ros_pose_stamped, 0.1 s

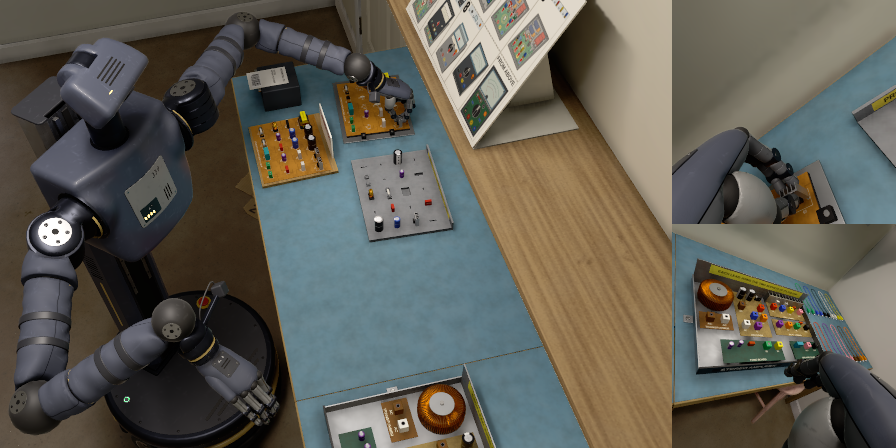R 543 -279 224, 0 0 -100, 100 0 0, 96, tips 15 -12 123, 21 106 124, 4 106 125, -13 107 122, -28 104 102. L 372 694 42, 4 3 -100, -73 -68 -5, 3, tips 15 -37 124, 23 -54 126, 6 -55 125, -10 -43 56, -22 -42 51. Base. Camera 1069 -729 1486, -35 53 -77, 87 50 -6
right_pose: {position: {x: 0.5427, y: -0.2794, z: 0.2242}, orientation: {x: -0.707, y: -0.707, z: -0.001, w: 0.001}}
right_gripper: {position: 0.0960}
right_thumb: {thumb_x: 0.0150, thumb_y: -0.0120, thumb_z: 0.1231}
right_index: {index_x: 0.0211, index_y: 0.1056, index_z: 0.1242}
right_middle: {middle_x: 0.0040, middle_y: 0.1063, middle_z: 0.1253}
right_ring: {ring_x: -0.0125, ring_y: 0.1067, ring_z: 0.1216}
right_little: {little_x: -0.0281, little_y: 0.1044, little_z: 0.1022}
left_pose: {position: {x: 0.3721, y: 0.6937, z: 0.0418}, orientation: {x: -0.915, y: 0.402, z: -0.013, w: 0.022}}
left_gripper: {position: 0.0033}
left_thumb: {thumb_x: 0.0148, thumb_y: -0.0366, thumb_z: 0.1236}
left_index: {index_x: 0.0229, index_y: -0.0543, index_z: 0.1255}
left_middle: {middle_x: 0.0060, middle_y: -0.0555, middle_z: 0.1248}
left_ring: {ring_x: -0.0102, ring_y: -0.0427, ring_z: 0.0555}
left_little: {little_x: -0.0222, little_y: -0.0419, little_z: 0.0508}
base: {forward: 0.0000, left: 0.0000, turn_left: 0.000}

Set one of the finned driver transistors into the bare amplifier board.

right_pose: {position: {x: 0.5440, y: -0.2771, z: 0.2242}, orientation: {x: -0.707, y: -0.707, z: 0.000, w: 0.000}}
left_pose: {position: {x: 0.3681, y: 0.6949, z: 0.0248}, orientation: {x: -0.916, y: 0.400, z: -0.008, w: 0.017}}
left_gripper: {position: 0.0000}
left_thumb: {thumb_x: 0.0188, thumb_y: -0.0636, thumb_z: 0.1116}
left_index: {index_x: 0.0199, index_y: -0.0395, index_z: 0.1184}
left_middle: {middle_x: 0.0052, middle_y: -0.0426, middle_z: 0.1182}
left_ring: {ring_x: -0.0103, ring_y: -0.0429, ring_z: 0.0552}
left_little: {little_x: -0.0217, little_y: -0.0420, little_z: 0.0510}
